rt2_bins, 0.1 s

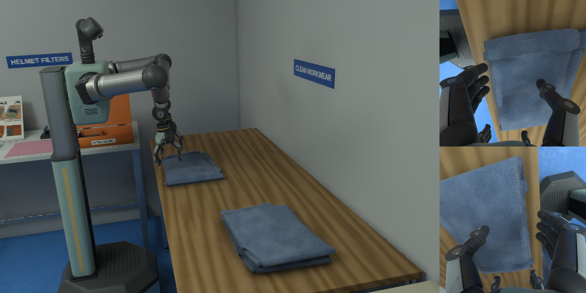R 380 -204 899, 9 -1 -100, -99 12 -9, 85, tips 0 -52 145, 23 51 146, 0 51 147, -23 51 147. L 408 -32 899, 9 0 -100, 99 -13 9, 85, tips 0 52 145, 23 -51 147, 0 -50 147, -23 -51 147. Base. Camera 257 -2025 1558, 19 93 -32, 98 -22 -5

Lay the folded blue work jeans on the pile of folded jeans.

0 128 125 127 127 127 135 72 128 126 128 128 129 128 128 129 128 128 130 128 123 125 127 129 126 135 73 128 130 128 128 125 128 128 125 128 128 125 128 128 128 128
